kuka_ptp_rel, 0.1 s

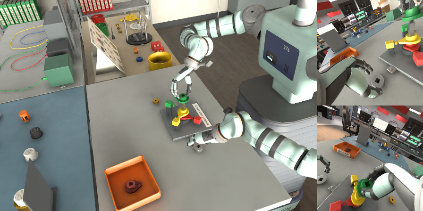R joints 67 46 -51 123 76 -102 123, 475 -43 144, 2 35 -94, 100 -5 0, 23, tips 13 22 104, 20 57 105, 5 58 105. L joints 48 62 -52 120 64 -63 85, 472 134 40, -7 -35 -93, -99 17 1, 48, tips 13 -9 104, 20 -70 105, 6 -70 105. Torso joints 251. Base. Camera 736 682 754, -16 -74 -65, -96 27 -7

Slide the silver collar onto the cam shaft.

R: PTP_REL {A1 -0.73, A2 -0.22, A3 -0.31, A4 -0.08, A5 -1.13, A6 0.49, A7 -0.28}
R: GRIP(8.0)
L: PTP_REL {A1 -0.48, A2 -0.91, A3 -0.33, A4 -0.69, A5 -1.16, A6 0.32, A7 -0.08}
L: GRIP(40.1)
L: SET_thumb({thumb_x 0.0, thumb_y -3.2, thumb_z 0.0})
L: SET_index({index_x 0.0, index_y 4.1, index_z 0.0})
L: SET_middle({middle_x 0.0, middle_y 4.1, middle_z 0.0})
